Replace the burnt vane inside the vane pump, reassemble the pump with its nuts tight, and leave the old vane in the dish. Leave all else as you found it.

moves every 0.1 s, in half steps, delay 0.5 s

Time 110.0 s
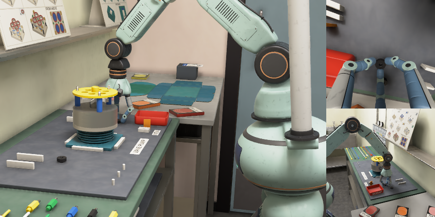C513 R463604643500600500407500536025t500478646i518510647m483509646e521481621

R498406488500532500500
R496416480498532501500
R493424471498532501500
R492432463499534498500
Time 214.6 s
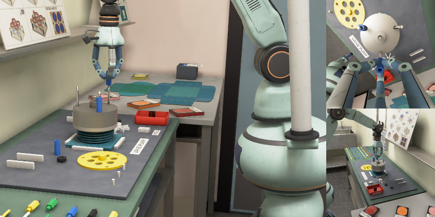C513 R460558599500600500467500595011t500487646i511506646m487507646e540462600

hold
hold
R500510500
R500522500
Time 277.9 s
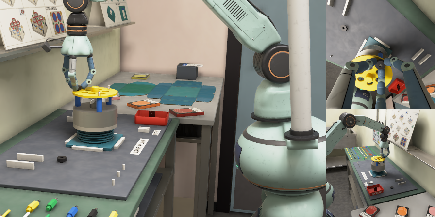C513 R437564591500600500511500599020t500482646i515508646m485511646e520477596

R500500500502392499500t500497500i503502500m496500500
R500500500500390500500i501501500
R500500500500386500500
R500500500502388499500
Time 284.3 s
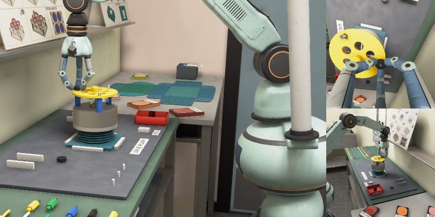C513 R437565591500600500417500556020t500482646i516509646m485508646e520478596

R500500500501550502500
R500498500501550502500
R499498498500550500500
R500500500500550500500
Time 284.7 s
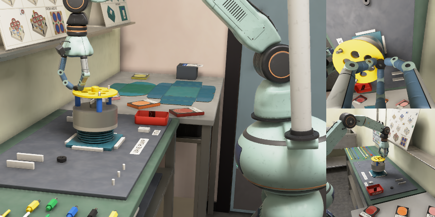C513 R437564591500600500445500583020t500482646i516509646m485508646e520478597

R500498500500548500500
R500498500500544500500
R500498500500528500500
hold
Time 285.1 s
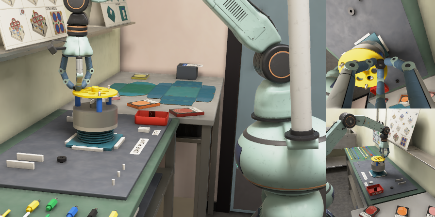C513 R437565591500600500475500597020t500482646i516509646m485508646e521477596

hold
hold
hold
hold
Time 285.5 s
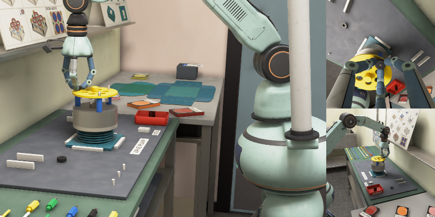C513 R437565591500600500510500600020t500482646i516509646m485508646e520478596

R500496500
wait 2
Rt500508497i491493495m509493495
R500496500500498500500t500501500i499500500m501500500
R500496500500492500500t500498500i502501500m498501500
R500498500500480500500t500496500i503502500m497502500
R500500500500444500500t500496499i503502499m497502499
R500500500500406500500
R500500500500390500500i502501500m497502500
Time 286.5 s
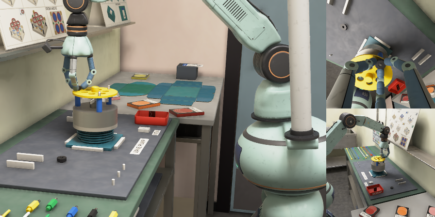C513 R437564591500600500510500600020t500481646i516509646m485508646e520478596

R500500500500388500500t500499500m497501500
R500500500502388499500i501501501
R500500500502388499500i501501501
R499500498500386500500
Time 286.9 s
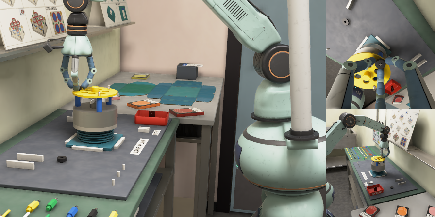C513 R437564591500600500489500599027t500478647i519511646m482510646e520477597

R500500500500388500500
R500500500502388499500m499501501
R500500500502388499500
R500500500500388500500
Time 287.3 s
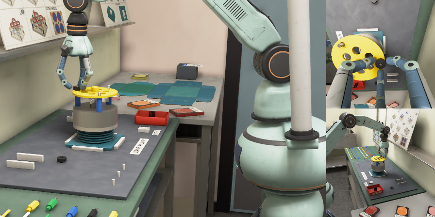C513 R437564591500600500413500549032t500476646i521512646m479512646e520477596

R500500500500388500500
R500500500502388499500
R500500500502396499500
R500500500500434500500
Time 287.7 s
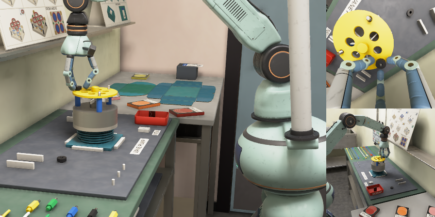C513 R437564591500600500403500477033t500476646i521512647m479512646e520477596

R500500500500478500500
hold
hold
hold
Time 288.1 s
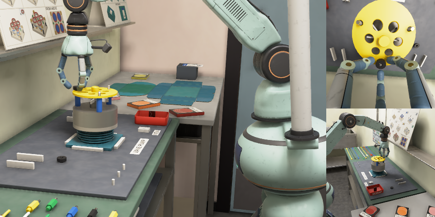C513 R437564591500600500453500412034t500476646i521512647m478513647e520477596

hold
R500502500
hold
hold
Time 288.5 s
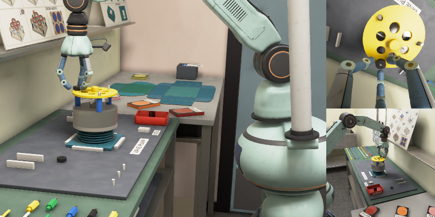C513 R437564591500600500481500402034t500476646i521512647m478513647e520477596

hold
Rt500504501i495497500m505497500
R502500499
Rt500504501m505497500
R500500500500502500500t500506500i495497500m506497500
R500500500500506500500t500506500i495497500m506497500
R500500500500512500500t500502499i499499499m502499499
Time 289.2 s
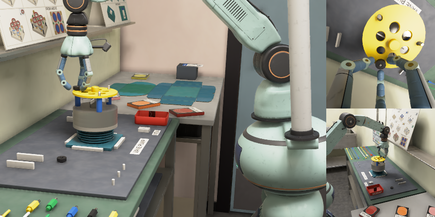C513 R437564591500600500481500402034t500476646i521512647m478513647e520478596

R500502500500528500500t500507496i491495495m509494494
R500502500500544500500t500513493i484491490m517489489
R500500500500550500500t500518491i479489487m521486486
R500500500498550501500t500517492
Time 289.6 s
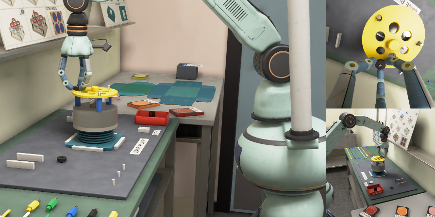C513 R437564591500600500479500402023t500481648i516510647m483510648e521477596

R500498500498550501500t500516492i479491488m519485488
R500498500500550500500m518485488
R500498500500550500500m518484488
R500498500500552500500
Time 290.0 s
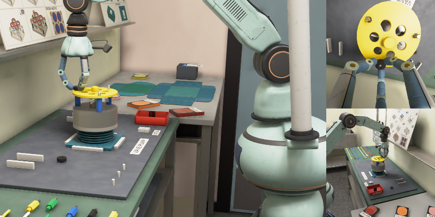C513 R437564591500600501456501410020t500482647i516508646m485511646e520477596

R500498500500550500500
R500498500500550500500i479492488m518484488
R502498499498550501500
R502498499498550501500
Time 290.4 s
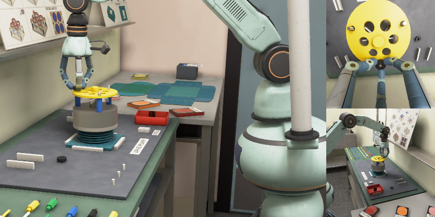C513 R437565591500600500426500433019t500483646i515507646m485511646e520478596

R500498500500552500500i478493488m518483488
R500498500500552500500
R502498499500550500500
R503498501500550500500m517482487
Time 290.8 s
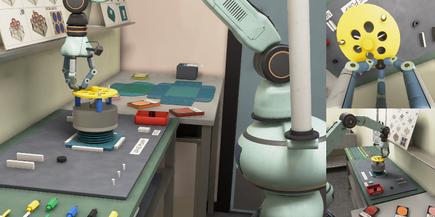C513 R437565591500600500405500470019t500483646i515508646m485511646e520478596

R503498501500552500500
R503498501500550500500
R502498499498550501500
R502498499498550501500i477494488m516481488
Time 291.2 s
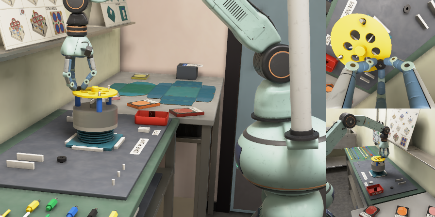C513 R437565591500600500400500508019t500483646i515508646m485511646e520478596

R503498501500538500500
R502498499500524500500i476495488m515479488
R502498499500518500500
R503498501500518500500
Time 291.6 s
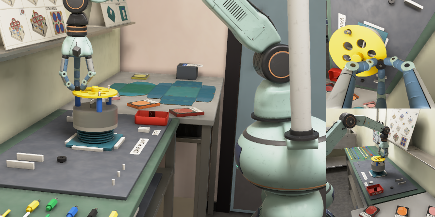C513 R437565591500600500410500544019t500483646i515507646m486512646e520478596

R502498499500518500500
R502498499500518500500i475496487m515478487
R502498499500518500500
R502498499500518500500
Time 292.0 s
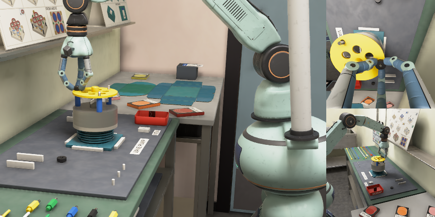C513 R437565591500600500421500561019t500483646i516507646m486512646e520478596

R502498499500518500500
R502498499500518500500t501515492i475498487m515477487
R500500500500498500500
hold
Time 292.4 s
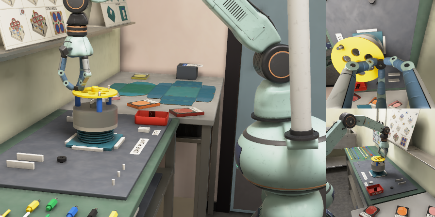C513 R437565591500600500429500571019t500483646i516507646m486511646e520477596

hold
hold
hold
R503498501500516500500t501515493i475498487m517481487
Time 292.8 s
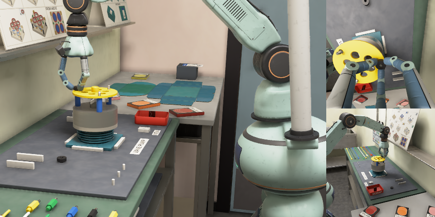C513 R437565591500600500437500578019t500483646i516507646m484510646e520477596

R504498501500534500500
R503498501500540500500
R503498501500538500500t501514493i474498487m518483487
R503498501500524500500
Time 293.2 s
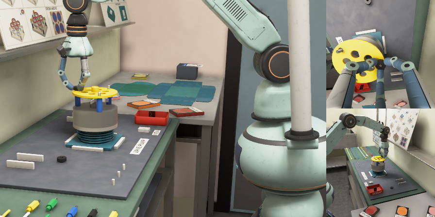C513 R437565591500600500434500575019t500483646i515508646m483508647e520478596

R503498501500510500500
hold
Rt501514493m518484487
R503498501500504500500
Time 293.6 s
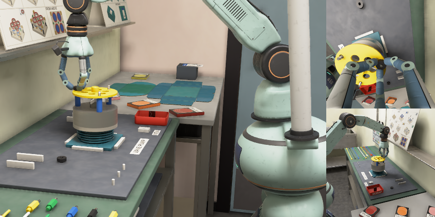C513 R437565591500600500452500588019t500484646i516508646m483507646e521477596

R503498501500512500500
R503498501500520500500
R501498502500524500500t501513493i472499486
R501498502500524500500
R501498502500516500500
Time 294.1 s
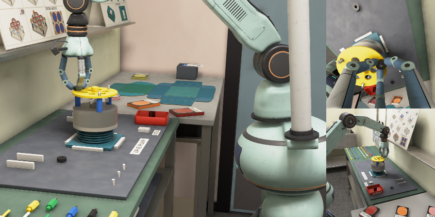C513 R437565590500600500458500591019t500484646i516508646m484508646e521477596

R501498502500508500500
hold
hold
Rt500507497i485498494m509491495
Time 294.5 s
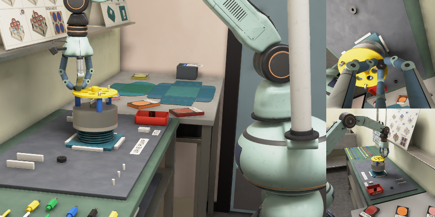C513 R438565590500600500468500595019t500484646i517507646m485509646e521477596

Rt500501500i499500500m501500500
Rt500498500i502502500m498501500
R501496502t500496500i502503500m496501500
R500484500t500492500i505507500m492503500
R501470502500500500500t500491500i504507500m493503500
R504462513500490500500t500494500m495502500
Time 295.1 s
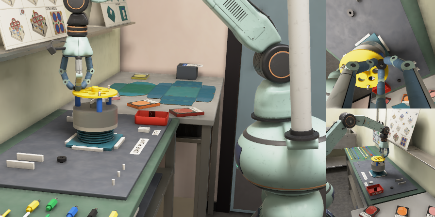C513 R438565591500600501474499597020t500483646i518506647m485511646e521477596

R509464529500480500500i501503500
R518476555500466500500i499501500
R527490582499456498500
R530498598499454498500
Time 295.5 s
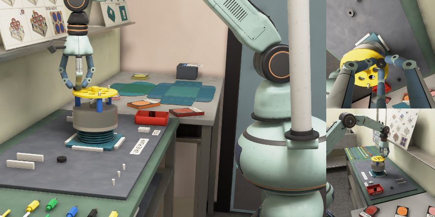C513 R438562591500600501475499597031t500477646i522510647m481513647e522476596

R532502605500452500500
R535502606502452499500
R535504602502452499500
R532508599502452499500
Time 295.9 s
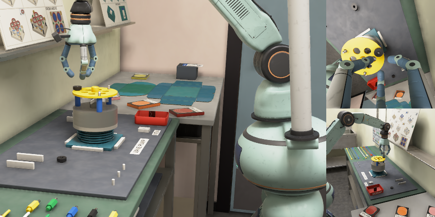C513 R440556597500600500461499592038t500473646i524514647m477514647e525474599

R530512598502452499500
R527522588502452499500
R525530578502452499500
R522540568502452499500
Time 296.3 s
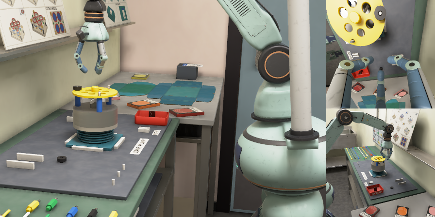C513 R448556622500600500428500569038t500473646i523513647m477514647e531469609

R520550561502452499500
R515558548502452499500
R512568538500452500500
R509576527500452500500
